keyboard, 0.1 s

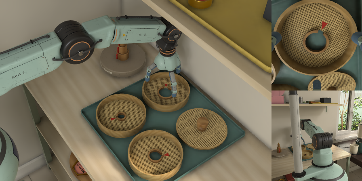R 120 1040 1030, 4 100 0, 98 -3 -20, 133, tips 0 -75 147, 64 37 147, -65 37 147. Base. Camera 1122, 0 73 68, 100 0 0

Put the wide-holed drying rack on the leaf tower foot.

> f10 z4 thumb 0 -1 0 index 2 1 0
